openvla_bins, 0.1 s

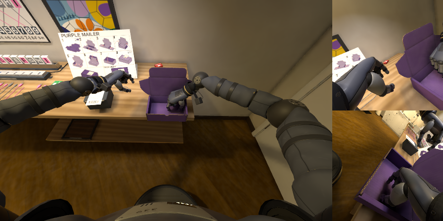R 48 -3 694, 0 61 79, -100 0 0, 21, tips 15 22 125, 15 73 125, 7 44 75, -10 40 66, -22 39 60. L -181 -127 635, 45 29 84, -29 94 -17, 20, tips 15 -22 124, 15 -71 126, 7 -44 74, -10 -41 66, -21 -38 59. Base. Head 0 52. Camera 1362, 0 -62 -79

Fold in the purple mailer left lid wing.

128 128 128 128 128 128 53 128 128 128 128 128 128 128 128 128 128 128 128 128 128 128 137 130 129 130 129 126 53 128 128 128 128 128 128 128 128 128 128 128 128 128 128 128 128 128 128 128 128
